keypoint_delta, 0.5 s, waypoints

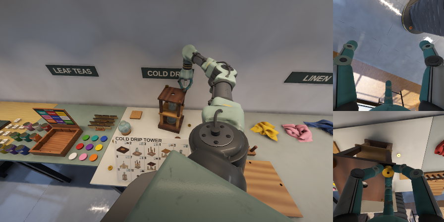R 134 438 704, 0 100 -1, 77 -1 -64, 25, tips 0 -22 147, 17 10 147, -17 10 147. L -354 325 -495, 0 100 0, 55 0 84, 142, tips 0 82 147, 71 -41 147, -71 -41 147. Base. Head -57 43. Camera 776, 0 69 73, 100 0 0

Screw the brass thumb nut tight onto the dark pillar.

R500500499527501498471501503t500508497i493496496m508495496 L500500500 B500500500
